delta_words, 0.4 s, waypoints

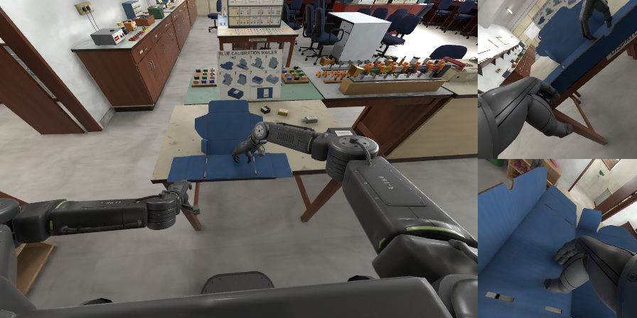R 20 576 471, 9 100 -2, -98 9 19, 39, tips 13 13 105, 18 66 105, 4 65 105, -10 66 102, -23 67 92. L -190 548 278, -1 99 15, 8 15 -99, 52, tips 13 -7 105, 18 -71 105, 3 -72 105, -11 -72 102, -23 -74 92. Base. Head -4 50. Camera 593, 0 77 64, 100 0 0

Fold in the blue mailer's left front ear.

R right 3 down 8 near 1 tipright 1 close 1t500499500i500499500m499501500r500500500l500501500 L left 7 down 7 away 28 cw 3 close 5t500499500i500502500m500502500r500502500l500502500 B500500500
